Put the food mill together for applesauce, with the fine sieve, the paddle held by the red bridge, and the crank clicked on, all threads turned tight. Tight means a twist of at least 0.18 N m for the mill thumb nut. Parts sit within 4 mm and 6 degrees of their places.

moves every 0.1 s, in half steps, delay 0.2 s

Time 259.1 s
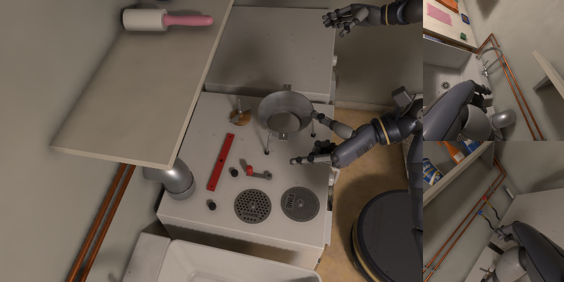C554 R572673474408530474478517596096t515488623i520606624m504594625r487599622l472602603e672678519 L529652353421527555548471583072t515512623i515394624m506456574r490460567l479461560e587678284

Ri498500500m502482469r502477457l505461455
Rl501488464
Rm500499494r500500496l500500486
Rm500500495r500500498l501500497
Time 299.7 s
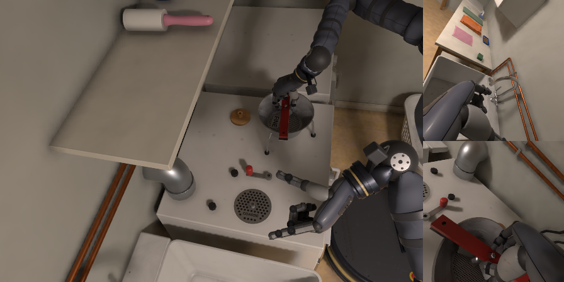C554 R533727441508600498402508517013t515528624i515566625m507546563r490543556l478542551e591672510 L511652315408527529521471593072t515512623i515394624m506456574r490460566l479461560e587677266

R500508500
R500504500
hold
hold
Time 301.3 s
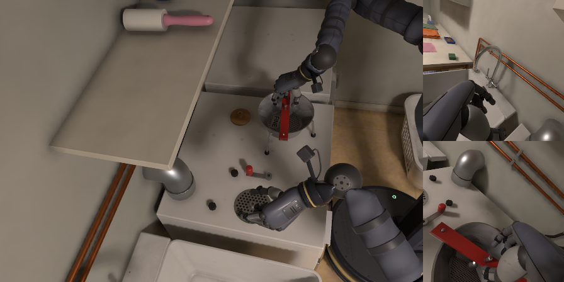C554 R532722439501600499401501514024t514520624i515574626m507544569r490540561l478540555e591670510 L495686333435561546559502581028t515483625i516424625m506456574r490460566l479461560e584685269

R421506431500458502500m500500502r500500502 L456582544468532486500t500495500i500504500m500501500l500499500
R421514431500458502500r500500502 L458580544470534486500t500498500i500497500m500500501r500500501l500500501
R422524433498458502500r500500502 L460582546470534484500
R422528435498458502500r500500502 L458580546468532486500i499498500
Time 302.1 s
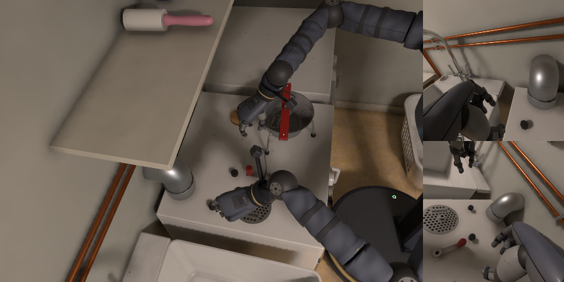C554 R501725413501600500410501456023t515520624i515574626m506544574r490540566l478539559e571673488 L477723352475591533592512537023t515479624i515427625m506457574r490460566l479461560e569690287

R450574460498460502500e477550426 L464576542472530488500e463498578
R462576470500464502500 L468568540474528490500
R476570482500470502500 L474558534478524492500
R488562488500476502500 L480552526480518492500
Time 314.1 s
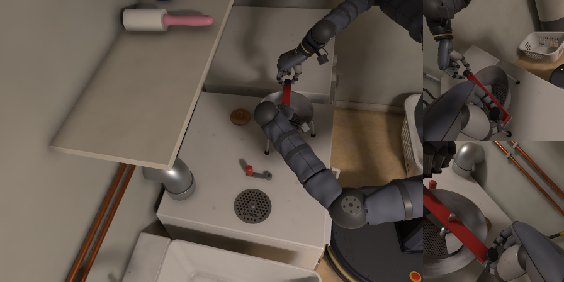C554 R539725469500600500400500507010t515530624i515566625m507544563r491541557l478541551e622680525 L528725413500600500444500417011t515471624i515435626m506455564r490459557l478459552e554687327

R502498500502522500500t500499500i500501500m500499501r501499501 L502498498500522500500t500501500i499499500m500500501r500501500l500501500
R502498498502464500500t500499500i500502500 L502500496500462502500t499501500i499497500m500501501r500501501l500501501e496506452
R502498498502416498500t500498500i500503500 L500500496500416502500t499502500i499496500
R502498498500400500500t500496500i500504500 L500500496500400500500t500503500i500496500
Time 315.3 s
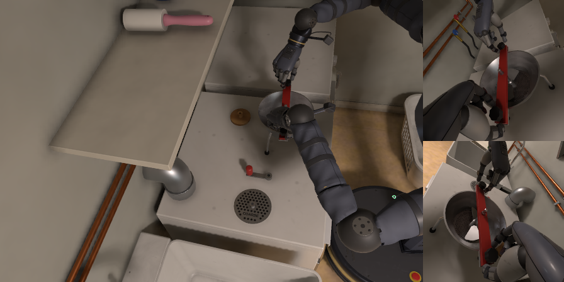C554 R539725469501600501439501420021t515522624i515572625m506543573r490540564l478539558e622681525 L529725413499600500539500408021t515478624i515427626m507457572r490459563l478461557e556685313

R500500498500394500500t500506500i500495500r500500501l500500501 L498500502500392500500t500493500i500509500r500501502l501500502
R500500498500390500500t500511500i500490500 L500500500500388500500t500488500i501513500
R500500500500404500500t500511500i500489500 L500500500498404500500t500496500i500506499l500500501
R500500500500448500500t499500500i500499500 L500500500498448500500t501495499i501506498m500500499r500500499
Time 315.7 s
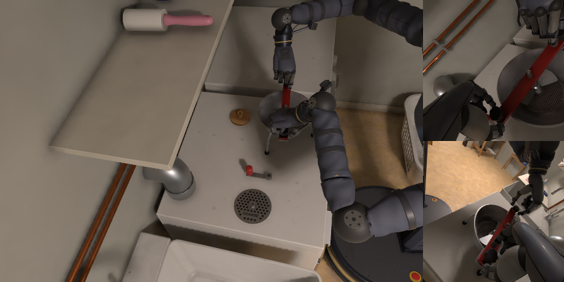C554 R539725469500600500512500401017t515524624i515570625m506543574r490540566l478539559e608685519 L529725413500600501592500460016t515475625i515432626m507457574r490460565l479461559e556694321

R500500498502502500500t500503499i501499499m500500499r500500499l500500499 L502500498498502500500t502490497i501510496m500500497r500500497l500500497
R502500498502560500500t500508497i502493497m500500497r500500497l500500497e544490528 L502500496498558500500t503486496i502513496
R502500498502596500500t500512496i501490496l501500497 L502500498498596500500t502487496m500500497r500500497l501499497
R504500500500608500500i501491497m500500497r500500497 L502500498500608500500t500486496i502514496m500500497r500500497l501499497
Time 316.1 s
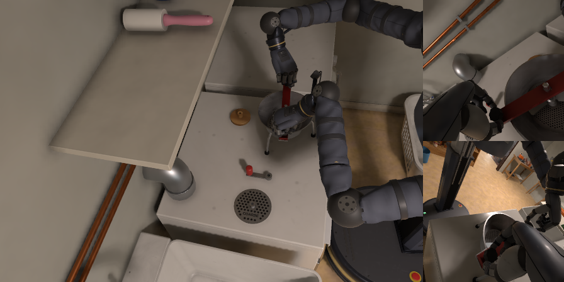C554 R538725469500600500534500406013t516527624i516566625m506543574r490540565l478539559e598687514 L528725413500600500598500482011t515471624i515435625m507457572r490460564l479461558e555695330

R502500500500606500500t503514497i501489498m500500497r500500497l501501498 L502500500500606500500m500500497
R502498500500600502500i501489498m500500497l501501498 L502500500502600500500m500500497r500500497l500500498e498462458
R502498500500594502500t504513497m500500497r500500497l500500498 L500500500502594500500m500500497r500499497l500500498e492444474
R502500498500590502500m500500497r500500497l500500498 L500498498502590500500
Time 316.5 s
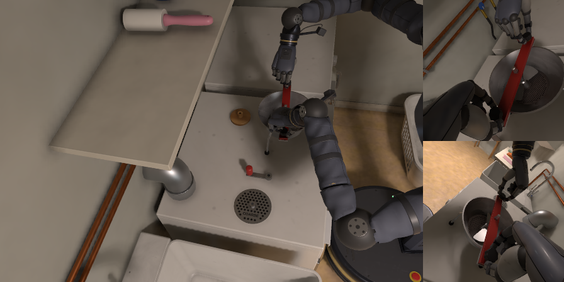C554 R538725469501600501459501409011t514528624i516565625m506543570r490540561l479540555e615684522 L529725413500600499558499419010t516471624i515435625m507457569r490460561l479460555e557694317

R502500498500588502500 L500500500500588498500m500500497r500499498l500499498
R502500498500588500500m500500497r500501498l500501498 L500500500500588498500
R502500498500588500500 L500500500500588500500
R502500498500590502500 L500500500500590500500m500499498r500499499l500499499
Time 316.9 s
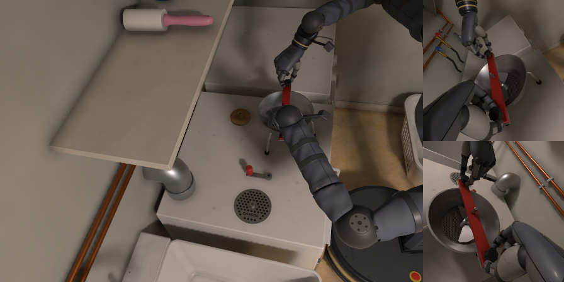C554 R538725469501600500412501453010t515529624i515565625m506543566r490540559l479540553e625680526 L528725413500600499496499400010t516471624i515435625m507457565r490459558l478459552e555687316

R502500498502598502500t503512497i502487496m500501498r499501499l500501499 L500500500500596500500
R502500498502606500500 L500500500500604500500e495472604
R502500498502582502500 L502500500500582500500t499487496m500499500r499499499
R502498498502540502500t502511497m500501499r500501499 L502498500500540500500
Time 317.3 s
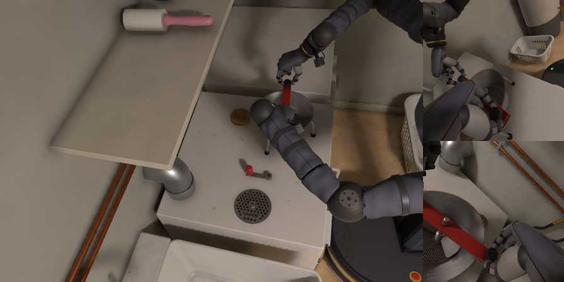C554 R538725469501600500402501521010t515530624i515566625m506544564r490541557l478541552e620682524 L528725413500600500433500426011t516471624i515435625m507456563r490458557l478458551e554687331

hold
hold
Rt501508498i501491498 L502498500500498502500t500490498i502510498
R502498498500492500500t500502499i500497499 L500498500500490502500t500497499i500503499
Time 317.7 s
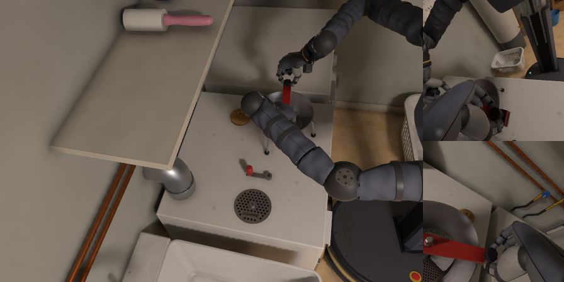C554 R538725469500600500412500547011t516529624i515565625m506545562r490542556l478542551e611686520 L529725413501600500415501447011t515471624i515436625m507455563r489458556l478458551e553684343

R502500498500452498500t500499500i500501500 L500498500500452502500t500501500i500499500
R502500498500412498500t500498500i500502500 L500500498500414500500t500502500i499498500
R502498498498400500500t500496500i500503500 L500500496500402500500t501503500i500497500e505514398
R500498498498406502500t500495500i500503500 L500498498502406500500t501504500i500496500r500500501
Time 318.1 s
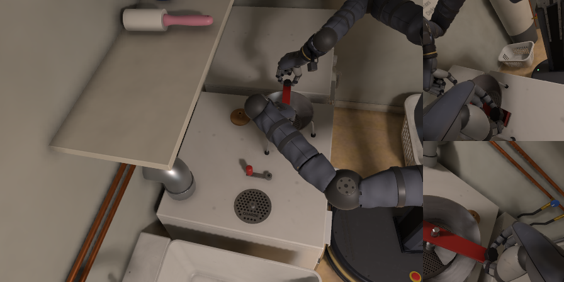C554 R539726469501600501403501525013t516528624i515567625m506545562r490542556l478542551e614685522 L528725413499600500430499428014t514473624i515434625m507455563r489458556l478458551e553685338

R498498500498410502500 L500500498502410500500t501505500i501495500m500501505r501502503l500500503
R498500502498412500500t500497500m500499503r500499502l500499501 L500502498502412500500t500503500i500496500m500502507r500502506l501502505
R498498502498412500500t499498500m500499506r500499504l501498503 L502500500500412500500i500498500m499502508r500501504l501503504e506494462
R498498500498410502500i500501500l501498505 L502500502500412498500m499500506r500500503l501502504e508524486
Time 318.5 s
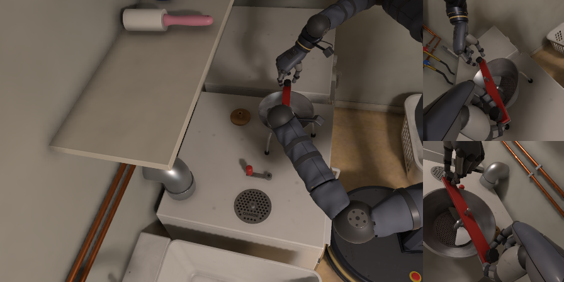C554 R539725468501600501410501457019t516524624i515571625m506545562r490542556l478542551e625680525 L528725413499600500492500400021t515478624i515429626m507456566r490459558l478458553e555687319

R500500500500408502500m500500506r500499506l500500504 L502500502502408500500r500500502l500501504e514564508
R500500500500402500500m500499505l500499502 L500500500502402500500m500500502r500500502l500500503e514574534
R500500498500394500500m500500505r500499505l500500502 L498500500500394500500m500500502r500500502
R500500498500390500500t500507500i501492500m500500504r500500503l501499503 L498500500500388500500t500492500i500509500r500500503
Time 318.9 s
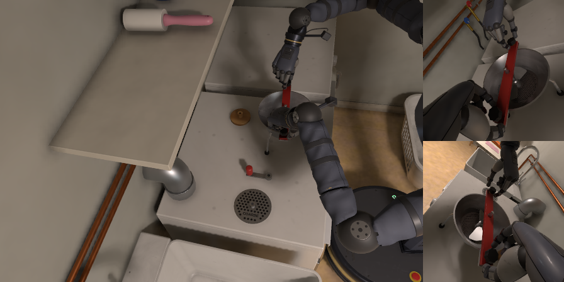C554 R539725469500600501456501410021t515522624i515572625m506544570r490540562l478540556e619683524 L529725413500600500556500417022t515479624i515428625m506456573r490460563l478461558e557692315

R500500500500388500500t500511500i501489500 L498500500498386500500t500488500i500512500
R500500500500412498500t500511500i501489500 L500500500498412500500t500489500i501511500e493494572
R500500498500456498500t500500499i500500499 L502500498498456500500t500499499i500503498m500500499e494484534
R502500498502514500500t499505498i501496498m500500498r500500498l500500499 L502502496498514500500t502495498i501507497m500500497r500500498l501500498
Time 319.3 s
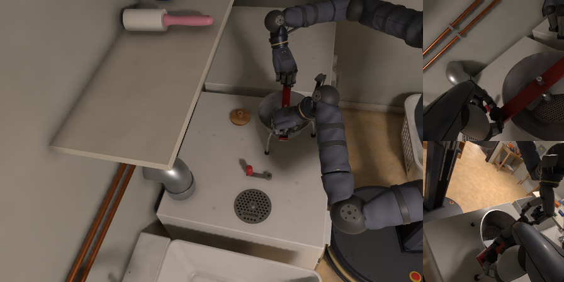C554 R538725469500600499534500406012t516527625i515565626m507544574r490540566l479539559e602688515 L529725413500600501598500482011t515472625i515434626m506457574r490460566l478461559e557699328

R502502498504570500500t499510496i502491496m500500497r500500497l500500497 L502502498498568500500t503489496i502512495r500500497e498486442
R502500500502602500500t499512497i501490497l501500497 L502500498498602500500m500500497l501499497
R502500500500610500500t501513497i501489497m500500497r500500497e592476547 L502500498498612500500t501487496i502513496m500500497r500500497
R502500500500608502500t503513497m500500497r500500497l501501498 L502500500500610500500t500488497i502514496m500500497r500500497l501500498
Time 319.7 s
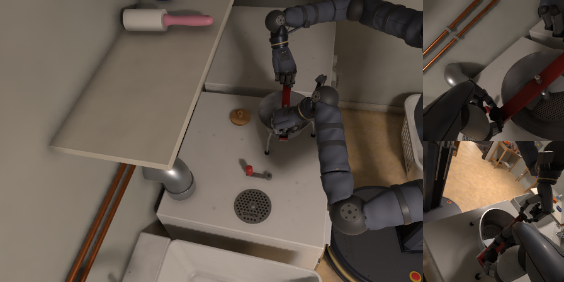C554 R538725469501600501511501401012t515527624i516564624m507544572r490540564l479539557e602688516 L528725413500600500592500461010t516471624i516435625m506457572r490460564l479461557e556696327

R502500500500600502500m500500497l500500498 L502500500502602500500t500489497m500500497l500500498e496458460
R502500500500592502500m500500497r500500497l500500498 L500498500502594498500m500500497r500500497l500500498e490444480
R502500500500588502500m500500497l500500498 L500498500500588498500
R502500500500586500500m500500497r500501497l500501498 L500498500502588500500m500500497r500499497l500499498
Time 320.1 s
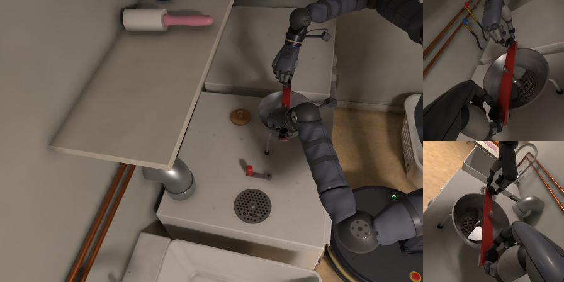C554 R538726469501600500439501421011t514528624i516564625m507544569r490540561l479539555e620683524 L529726413499600499539500408010t515470624i516434625m506456568r490460561l479460555e556691315

R502500498500588500500 L502500500502588500500
R502500498502590500500t503511497m500500497r500501498l500501499 L502500500500588500500
R502500498502590500500e468528490 L502500500500590500500t501488497m500499498r500499498l500499498
R502500498502598500500 L502500500500598500500
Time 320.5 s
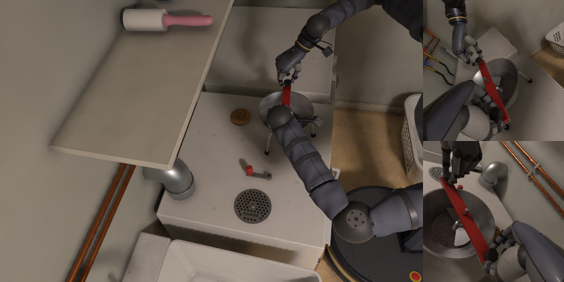C554 R538725469501600500404501473011t514529624i516565625m507544565r490541558l479540552e625680526 L528726413500600500475500403010t515471624i516435625m506456565r490459558l479459552e555689319

R504500498502604502500t502509498i501490497m500501499r500501499l500501499 L502498500500602500500t501490497i501511497
R504498498502570502500t501503499i501496499m500501500 L502498500500570500500t500496499i500504499m500500501r500500501l500500501
R502498500502522500500t500499500i500501500m500500501r500500501l500500501 L502498500500522502500t500500499i500499500m500501501
R504500498502464498500t500498500i500502500r500499501l500499501 L502498498498462502500t499501500i500497500e498506456
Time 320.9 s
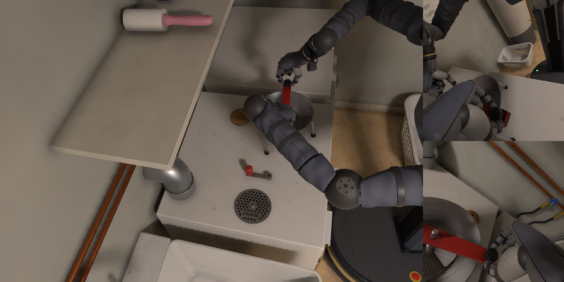C554 R538726468500600499409500542011t514529624i515566625m507544563r490542557l478541551e614687521 L529726413500600500418501442012t516472624i516436625m506455563r490458556l478458551e553686338

R504500498502416498500t500497500i500503500 L500500498498416502500t499502500i500496500l500501501
R502498500500400500500t500496500i500503500 L502500496500400500500t500502500i500496500
R500496500498404502500 L502498498502404500500t500502500e509510406
R498498500498410502500 L500498500502410500500
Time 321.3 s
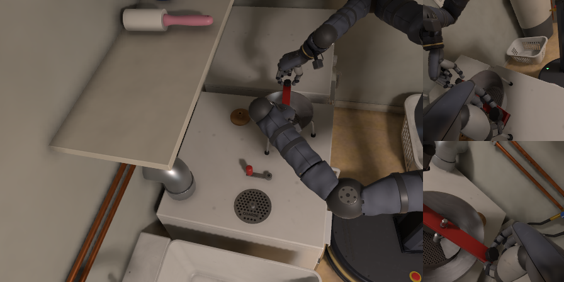C554 R539726469501600501400501508016t514526624i515570625m507544564r491541558l478540552e618686523 L529726413499600499443499418015t515474624i515432625m506456564r490458557l478459552e553687333

R498500502500412502500t500498500m500499502r500500502l501500502 L498498500502412500500t500502500i500499500m500500504r500500502l501500502
R498500502500412500500i500501500m500499506r500498503l500500502 L500500500502412500500t500502500i500499500m500500506
R498500500498410500500r500499505l501499505 L502502500502410500500t500502500i500498500m500500506r500501506l501502503e510526480
R500500500498406500500t501499501m499500506l500499504 L502502500500406500500m500500506r500500504l501502503e514564508
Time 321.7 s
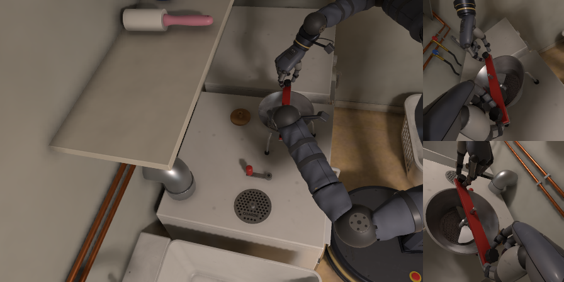C554 R539726469501600501417501444019t514523624i515571625m507544565r491541559l479540553e625682525 L529725413500600500507500400018t515476624i515430625m506457566r490459559l478459553e555687317

R500500500500398500500m499500504r499501503l500499504e438520478 L500500500500400500500r500500504l500502503e510558530
R500498498500392500500m500500503r499501503l500500502 L498498500500392500500m500500503r500500502l500500502
R500500498500388500500t500508500i500493500m500501502l500500502 L498500500500388500500t500493501i499506501r500501503l500500503
R500500498500388500500t500512500i500489500r500500502 L500502500500386500500t500489501i500510501e491502584
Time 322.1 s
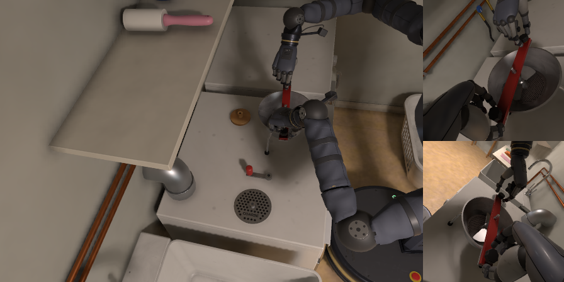C554 R539725469500600501475501403020t515522624i515572625m506543572r490540564l478539558e616686522 L529725413500600500571500429020t515478624i516428625m506457573r490459564l479462557e557696317

R500500500500412500500i500489500 L500500500500412500500t500489500i500511500e491488570
R500500498500458500500t499503499i500501500 L500498498498456500500t500499499i500503499e492480536
R500500496502514500500t499507497i501497498m500500498r500500498l501500498 L502500496496512500500t502494497i501506497m500500498r500500498l500499498
R500502496502568500500t499512496i502491496m500500497r500500497e554492532 L502502496498568500500t503489496i502511496m500500497r500500497l501500497e498486442
